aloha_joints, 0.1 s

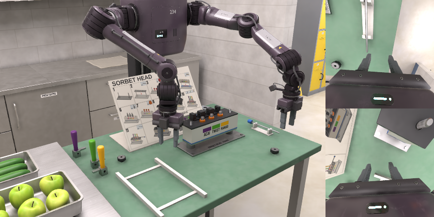R joints 96 40 -129 97 -55 1 -155, 468 -229 58, 0 0 -100, 87 50 0, 50. L joints 83 17 -123 36 -63 23 116, 635 279 57, 0 0 -100, 0 100 0, 50. Torso joints 853. Base. Camera 1345 -842 604, -78 52 -36, 57 82 -2
[1.457, 0.303, -2.140, 0.627, -1.095, 0.400, 2.024, 0.45, 1.681, 0.706, -2.252, 1.687, -0.953, 0.014, -2.703, 0.46, 0.853, 0.000, 0.000, 0.000]

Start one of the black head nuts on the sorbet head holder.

[1.458, 0.296, -2.141, 0.627, -1.099, 0.398, 2.029, 0.45, 1.681, 0.714, -2.255, 1.684, -0.948, 0.016, -2.713, 0.46, 0.853, 0.002, -0.013, -0.065]
